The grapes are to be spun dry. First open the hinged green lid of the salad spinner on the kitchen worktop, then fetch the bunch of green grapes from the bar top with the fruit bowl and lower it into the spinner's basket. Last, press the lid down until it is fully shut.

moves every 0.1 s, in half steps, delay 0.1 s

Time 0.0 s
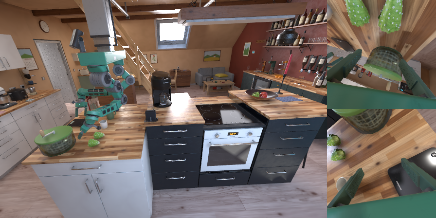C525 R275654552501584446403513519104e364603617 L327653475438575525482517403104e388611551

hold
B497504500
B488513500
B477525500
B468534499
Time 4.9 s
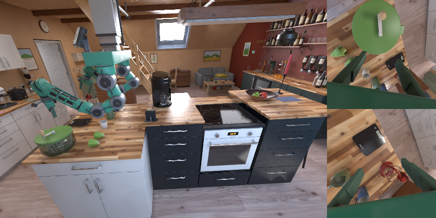C525 R275601598458591499413460527104e378600599 L276609477478595522433469568078e368602476

L454504513487534507500
L456504512487534507500
L456506512486536505500
L456508512487536504500
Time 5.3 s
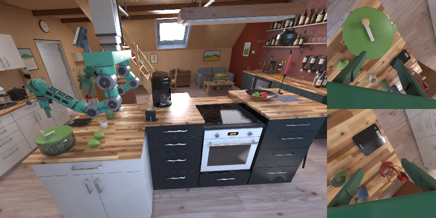C525 R275601598458591499413460527104e378600599 L267610480479596518454474585078e359602477

L456510512489534505500
L456510512487534507500
L456512512487534507500
L454514513487536507500
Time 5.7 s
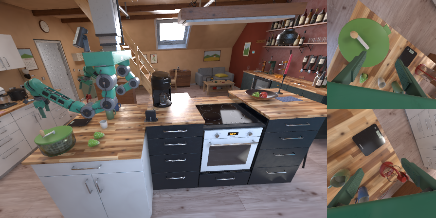C525 R275601598458591499413460527104e378600599 L259612482479597515474479594078e350603478

L456516512487536507500
L456518512487536507500
L457518510489534505500
L456520512489536505500
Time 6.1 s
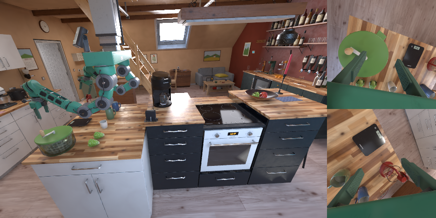C525 R275601598458591499413460527104e378600599 L250615484479597512499487599078e343603480

L456522512487536507500
L457524510487536507500
L457524510487536507500
L460522511489532505500
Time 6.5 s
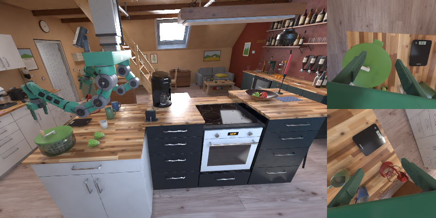C525 R275601598458591499413460527104e378600599 L241620486478597509524496597078e339602481

L474516508493522504500
hold
hold
L500498500
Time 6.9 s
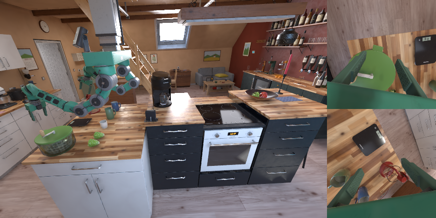C525 R275601598458591498412460527104e377600599 L238622487478597508534500594078e337602482

hold
hold
L493534498499500496500
L487568496496500493500
L486592494496500490500
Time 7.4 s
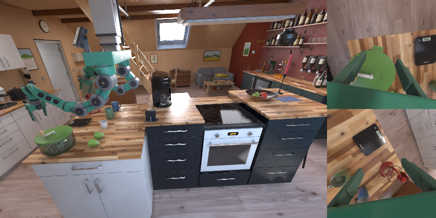C525 R275601598458591498413460527104e377600599 L237626487479598508533500594078e337602482

L485586493497502491500
L485582493497502491500
L486576494496500493500
L490564498
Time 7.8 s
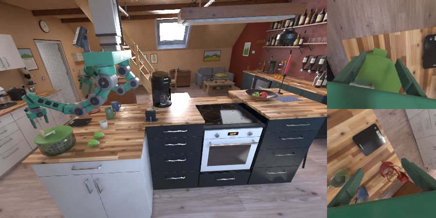C525 R275601598458591498413460527104e378600599 L233645486486599505534500594078e335601482

L494554500
L496546501
L496542501
L497526503
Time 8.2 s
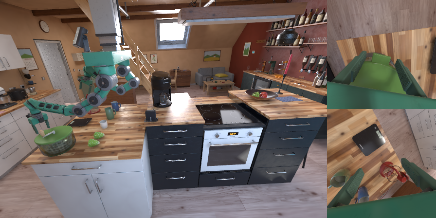C525 R275601598458591498412460527104e377600599 L232655486487599505534500594078e335602482

hold
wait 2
L500500500
L500500500500502500467
hold
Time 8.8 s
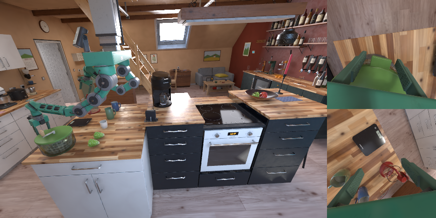C525 R275601598458591498412460527104e377600599 L232656486487599505534500594078e335602482

hold
hold
hold
hold
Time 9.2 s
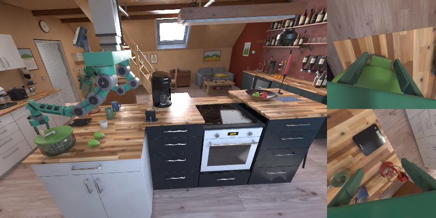C525 R275601598458591498412460527104e377600599 L232656486487599505535500594059e335602482

hold
hold
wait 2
L500492500
L500476500501500501500
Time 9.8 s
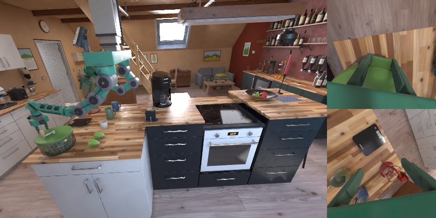C525 R275601598458591498412460527104e377600599 L232656486487599505535500594050e335602482

L503454497504502504500
L506434497504502507500
L513418493504502510500
L521404491504502510500
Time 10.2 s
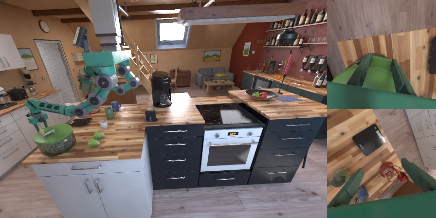C525 R275601598458591498412460527104e377600599 L233647486482598506535500594050e338604481

L530396485504502510500
L539396482504502510500
L547402480505502511500
L554404476504502513500
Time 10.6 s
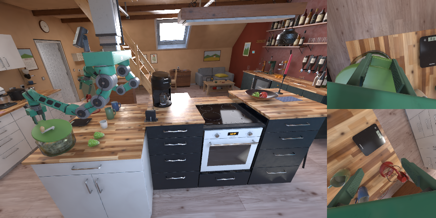C525 R275601598458591498412460527104e377600599 L241624483472595511535500594050e343606480

L560410473504502510500e527512488
L567416472504500510500e527512485
L573424469503500511500
L578430466503500511500
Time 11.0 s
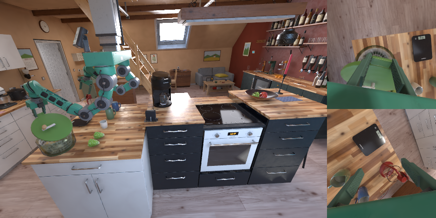C525 R275601598458591498412460527104e377600599 L252608479464592514535500594050e349609477

L587436463504502510500
L591444462504500510500
L593454461504500513500
L597464459504498513500
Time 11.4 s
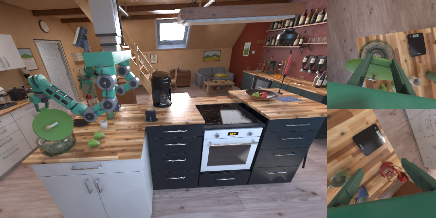C525 R275601598458591498412460527104e377600599 L269596473456588517536500593050e362610474

L600474460504500510500
L601482458504498510500
L597492459503498509500
L586500465503498509500
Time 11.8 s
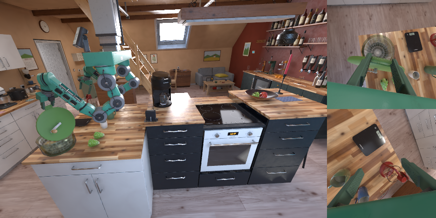C525 R275601598458591498412460527104e377600599 L289590465448583520536500593050e379612474

L570504472503498506500
L553508477501498504500
L534508484
L516506493
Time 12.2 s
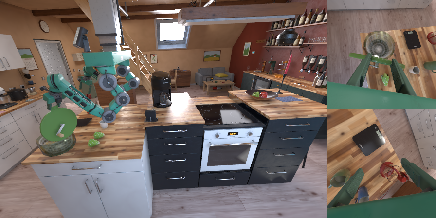C525 R275601598458591498412460527104e377600599 L302590460443579522536500593050e389614477

Le545462526
hold
Le541464525
hold
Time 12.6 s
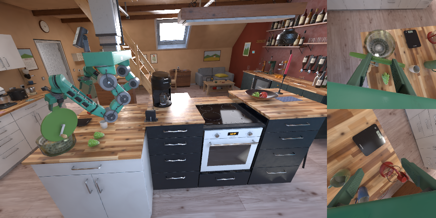C525 R275601598458591498412460527104e377600599 L303590460444580522536500593050e389613477

hold
hold
L499504499500498500528
hold
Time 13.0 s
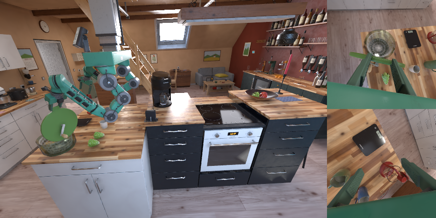C525 R275601598458591498412460527104e377600599 L303590460444580522536500593050e389614477

hold
hold
hold
hold
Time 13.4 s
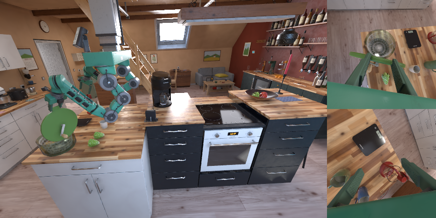C525 R275601598458591498412460527104e377600599 L303591460443580522536500593060e389614477

hold
hold
L503494500
L517470495
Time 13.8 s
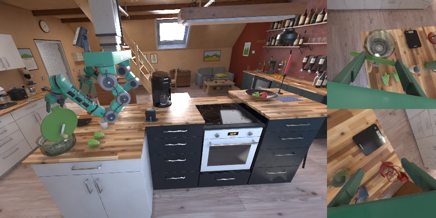C525 R275601598458591498412460527104e377600599 L303591460443580521535500594078e389614477

L528442489
L528434495499498499500
L515444513500494497500
L491466545501490496500
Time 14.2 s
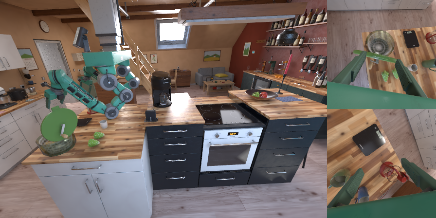C525 R275601598458591498412460527104e377600599 L307580459444580521535500594078e393602479

L467488573504486496500
L454502588503482494500
L452508591504480493500
L450512592504478493500e473502507
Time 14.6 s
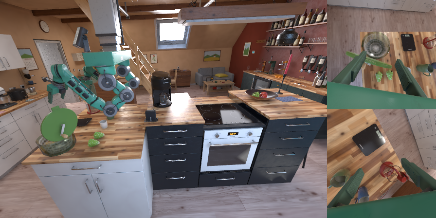C525 R275601598458591499412460527104e377600599 L301578473445582516524497597078e389602480

L449516591504478493500e472500511
L450520590504478493500
L453526587506476492500
L454534585506474492500
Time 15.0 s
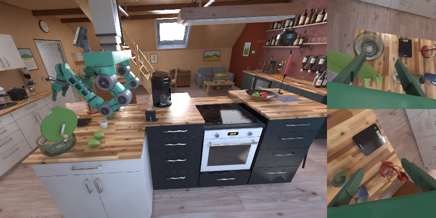C525 R275601598458591499413460527104e377600599 L291582491448585510508493599078e383602483

L456540584506470492500
L459548578506470489500
L465556570506468489500
L471566559506466489500e478506521
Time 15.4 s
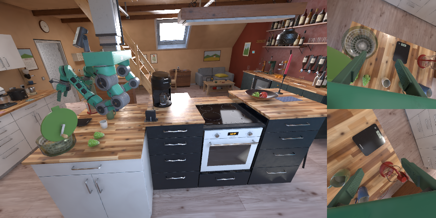C525 R275601598458591499413460527104e378600599 L282590508453588503487490599078e376601488

L478566546507468490500e484510515
L487544527506482494500e491508508
Le499502501
L500502500500500500500
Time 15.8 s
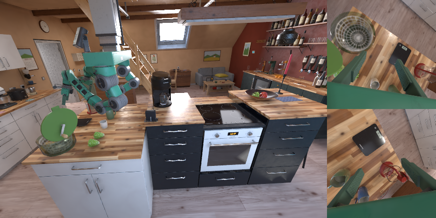C525 R275601598458591499413460527104e377600599 L278601516458591498469488594078e374602490

hold
hold
B498497504
B492490517
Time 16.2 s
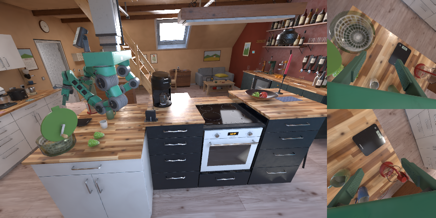C525 R275601598458591498412460527104e377600600 L279601515458591498469488594078e375602490

B484479534
B477469550
L500500503 B472462561
B470458567
